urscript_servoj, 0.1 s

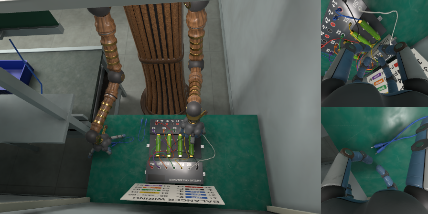R joints 2 17 14 73 -4 -89 -50, 648 -372 55, 0 0 -100, 83 56 0, 21, tips 0 -20 163, 140 0 163, 0 20 163, -146 0 157. L joints 40 5 -43 114 3 -104 -85, 609 233 241, 24 0 -97, -1 100 0, 39, tips 0 29 178, 30 0 179, 0 -29 179, -29 0 179. Torso joints 623. Base. Camera 931 175 1466, -39 -11 -92, -4 99 -10
servoj([0.0430, 0.2947, 0.2520, 1.2765, -0.0725, -1.5590, -0.8794]) # right
rq_move(228) # right
set_thumb([0.000, -0.020, 0.163]) # right
set_index([0.140, 0.000, 0.163]) # right
set_middle([0.000, 0.020, 0.163]) # right
set_ring([-0.146, 0.000, 0.157]) # right
servoj([0.6902, 0.0924, -0.7477, 1.9957, 0.0498, -1.8131, -1.4829]) # left
rq_move(204) # left
set_thumb([0.000, 0.029, 0.178]) # left
set_index([0.030, 0.000, 0.179]) # left
set_middle([0.000, -0.029, 0.179]) # left
set_ring([-0.029, 0.000, 0.179]) # left
set_torso([0.623])
set_base([0.000, 0.000, 0.0000])

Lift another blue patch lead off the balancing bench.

servoj([0.0476, 0.3006, 0.2527, 1.2171, -0.0743, -1.5065, -0.8716]) # right
rq_move(227) # right
set_index([0.146, 0.000, 0.157]) # right
rq_move(203) # left
set_thumb([0.000, 0.030, 0.179]) # left
set_middle([0.000, -0.030, 0.179]) # left
set_ring([-0.030, 0.000, 0.179]) # left
set_base([0.000, 0.000, -0.0003])
